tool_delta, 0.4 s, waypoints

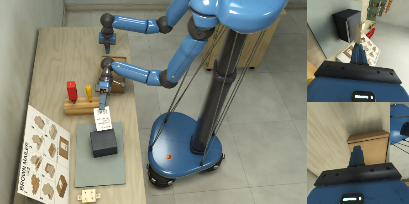R -173 1335 1434, -3 100 0, 100 3 -2, 0. L -160 1293 978, -8 47 -88, -4 -88 -47, 0. Base. Camera 1463, 6 78 62, 100 -7 0

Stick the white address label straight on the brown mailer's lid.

R500501500500500500500 L568489403496451522499 B500500500
